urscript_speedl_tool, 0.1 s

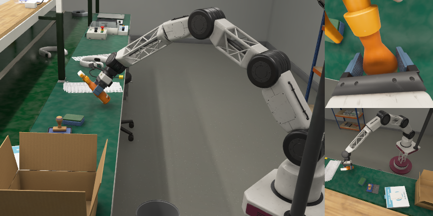R -315 795 2064, -58 78 -24, -28 9 96, 79. Camera 890, 2 39 92, 100 -6 0

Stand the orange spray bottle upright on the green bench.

speedl(in_tool([0.023, 0.003, -0.009, 0.08, 0.67, -0.14]), a=5)
rq_move(68)
